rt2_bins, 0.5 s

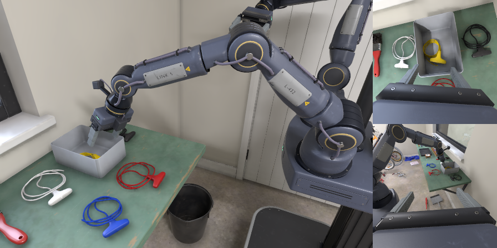R 414 -132 1210, 26 84 -47, 97 -24 10, 110. L 695 412 960, 46 8 -89, -20 -96 -19, 81. Camera 194 896 1402, 35 -78 -51, -91 -42 1

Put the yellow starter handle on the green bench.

0 128 128 128 128 128 128 0 141 128 100 102 163 125 67
